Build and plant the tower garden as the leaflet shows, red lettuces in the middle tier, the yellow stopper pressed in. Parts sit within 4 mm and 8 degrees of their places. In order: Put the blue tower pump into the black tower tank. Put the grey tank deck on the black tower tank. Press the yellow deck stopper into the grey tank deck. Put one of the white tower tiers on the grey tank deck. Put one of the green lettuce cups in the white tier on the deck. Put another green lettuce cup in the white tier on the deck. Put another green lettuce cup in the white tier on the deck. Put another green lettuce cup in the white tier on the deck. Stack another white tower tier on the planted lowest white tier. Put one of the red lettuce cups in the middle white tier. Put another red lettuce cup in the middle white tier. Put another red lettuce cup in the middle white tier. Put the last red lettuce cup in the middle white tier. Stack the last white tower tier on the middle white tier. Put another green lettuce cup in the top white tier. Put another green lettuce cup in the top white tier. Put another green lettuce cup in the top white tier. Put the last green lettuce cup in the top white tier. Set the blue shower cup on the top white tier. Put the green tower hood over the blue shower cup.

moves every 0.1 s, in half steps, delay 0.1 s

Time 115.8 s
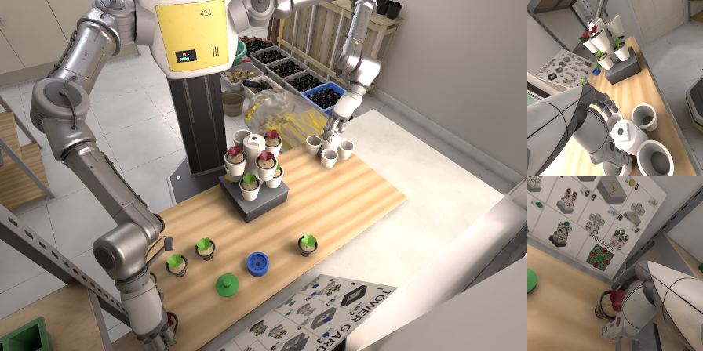C549 R448682289500600500543500410064t512510634i526591636m507590635r489544571e389597379 L568666448500600500557500582075t511495634i526404635m507403636r489457571e588574544

Rt501504500i500495500m500495500
Rt501504500i500495500m500495500
Rt501504500i500495500m500495500
Rt501504500i500495500m500495500
Rt501504500i500494500m500495500
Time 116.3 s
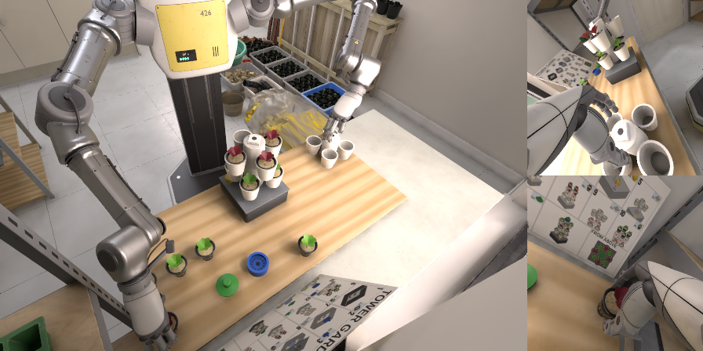C549 R448684289500600500543500410048t513517634i526582636m507581636r489544571e390599379 L568666448500600500557500582075t511495634i526404635m507403636r489457571e588574544

Rt501504500i500494500m500495500
Rt501504500i500494500m500494500
Rt500501500i500499500m500499500
Rt500506499i499498499m500498499r500500499
Rt501511499i499496499m500497498r500500497
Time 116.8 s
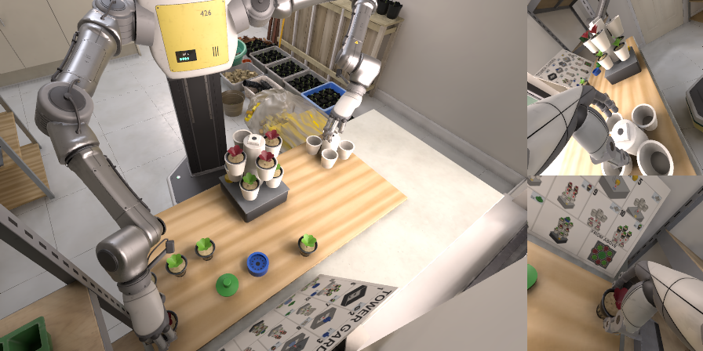C549 R448684289500600500543500409042t513519634i526577636m507576636r489544571e390599379 L568666448500600500557500582075t511495634i526404635m507403636r489457571e588574544

R497496504t501512499i499494499m500495498
R497484504t500511499r500500497
R497470504t500511498i499492498m500493498r500500497
R500448510t500511498r500500497e492458497
R503428517t500511498r500500497
